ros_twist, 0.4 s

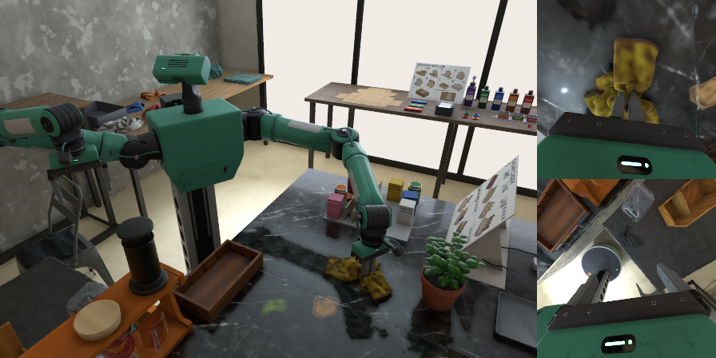R 384 -430 355, 0 0 -100, 0 -100 0, 110. L 761 274 31, 0 -1 -100, -1 -100 1, 8. Base. Camera 1383 -400 863, -77 41 -49, 49 87 -3

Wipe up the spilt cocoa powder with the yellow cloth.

right_twist: {linear: {x: -0.002, y: 0.002, z: 0.001}, angular: {x: 0.00, y: 0.00, z: 0.00}}
right_gripper: {position: 0.110}
left_twist: {linear: {x: -0.107, y: -0.074, z: -0.001}, angular: {x: 0.00, y: 0.00, z: 0.00}}
left_gripper: {position: 0.004}
cmd_vel: {linear: {x: 0.000, y: 0.000}, angular: {z: 0.000}}
